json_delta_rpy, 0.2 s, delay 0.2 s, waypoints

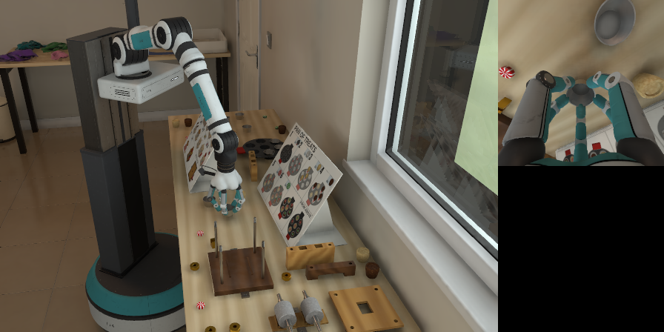R 612 -254 892, 0 0 -100, 83 56 0, 42, tips 0 -29 147, 27 -9 146, 17 24 146, -17 24 146, -28 -9 146. Base. Camera 1280 -1492 1773, -38 80 -46, 91 42 0

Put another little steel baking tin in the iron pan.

{"arm": {"position": {"x": 1.1, "y": 44.7, "z": 80.0}, "rotation": {"roll": 0.0, "pitch": -0.1, "yaw": 0.0}, "grip": 0.17, "thumb": {"thumb_x": 0.0, "thumb_y": 3.9, "thumb_z": -1.3}, "index": {"index_x": -5.2, "index_y": 1.8, "index_z": -2.0}, "middle": {"middle_x": -3.1, "middle_y": -3.9, "middle_z": -2.0}, "ring": {"ring_x": 3.1, "ring_y": -4.0, "ring_z": -2.2}, "little": {"little_x": 5.4, "little_y": 1.8, "little_z": -1.6}}, "base": {"forward": -0.4, "left": -0.3, "turn_left": 0.0}}
